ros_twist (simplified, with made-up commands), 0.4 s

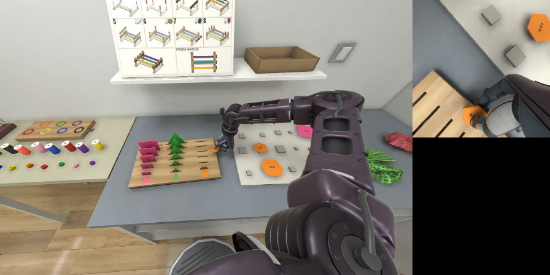R 453 -271 58, 24 65 -72, -25 -68 -69, 0, tips 12 32 104, 20 44 105, 5 44 105, -9 36 47, -18 35 43. Base. Head -28 47. Camera 121 -40 557, 60 -32 -73, -47 -88 0

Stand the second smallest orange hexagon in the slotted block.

twist: {linear: {x: 0.002, y: 0.004, z: 0.001}, angular: {x: 0.00, y: 0.00, z: 0.00}}
gripper: {position: 0.000}
thumb: {thumb_x: 0.000, thumb_y: -0.003, thumb_z: 0.000}
index: {index_x: 0.000, index_y: 0.000, index_z: 0.000}
middle: {middle_x: 0.001, middle_y: 0.000, middle_z: 0.000}
ring: {ring_x: 0.000, ring_y: -0.003, ring_z: 0.004}
little: {little_x: 0.000, little_y: -0.002, little_z: 0.006}
cmd_vel: {linear: {x: -0.010, y: -0.018}, angular: {z: 0.000}}
head: {pan: 0.00, tilt: 0.00}
